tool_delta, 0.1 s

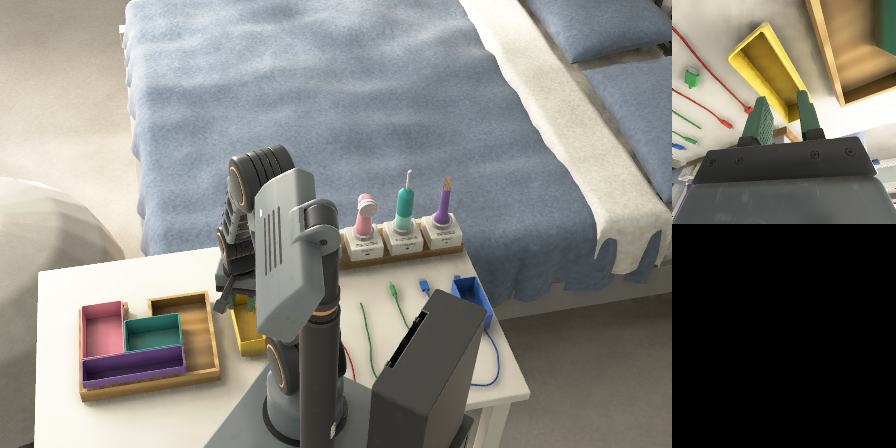R -165 1429 1221, -1 100 0, -99 -1 12, 32. Base. Camera 2334, 2 70 72, 100 -3 0

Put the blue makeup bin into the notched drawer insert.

R479447500501500516500 B500500500
